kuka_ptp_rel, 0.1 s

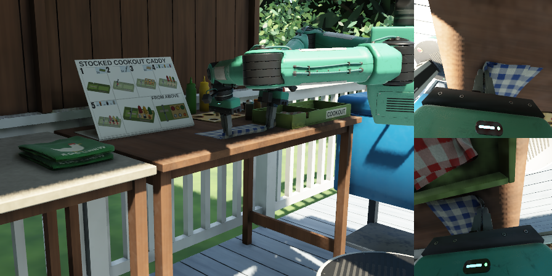R joints 100 27 -108 115 -91 66 24, 495 -31 828, 7 15 -99, -89 45 0, 2. L joints 89 42 -94 98 -83 80 -61, 592 174 826, -7 -16 -99, 90 -44 0, 3. Torso joints 514. Base. Camera 83 1650 1142, 36 -91 -21, -93 -37 0

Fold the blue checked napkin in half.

R: PTP_REL {A1 -0.02, A2 -0.18, A3 -0.01, A4 0.13, A5 -0.13, A6 0.02, A7 0.34}
R: GRIP(0.0)
L: PTP_REL {A1 0.04, A2 0.10, A3 0.04, A4 0.12, A5 0.05, A6 0.04, A7 0.05}
L: GRIP(16.8)
